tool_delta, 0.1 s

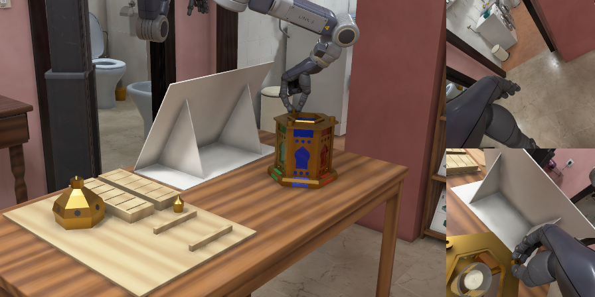R 194 378 1430, 0 100 -1, -89 0 45, 6, tips 15 36 124, 24 57 126, 7 57 125, -10 40 61, -21 39 55. L -96 199 2169, 0 100 0, -48 0 -88, 96, tips 15 12 123, 21 -106 124, 4 -106 125, -13 -107 122, -28 -104 102. Base. Camera 553, 0 33 94, 100 -1 0

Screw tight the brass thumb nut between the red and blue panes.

R501501501499499549494t502517494i498492497m499491496r500500498l500500498 L500501499500500500500 B500500500
